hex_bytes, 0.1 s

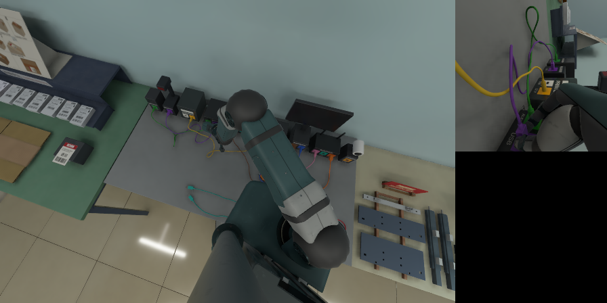R -79 857 490, 21 76 61, -95 0 32, 3, tips 17 34 125, 16 58 125, 7 45 63. Base. Head 31 69. Camera 903, 0 93 36, 100 0 0

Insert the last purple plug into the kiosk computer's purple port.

7EE7F780E800800800FFF800800800800800800800800800800800800800800
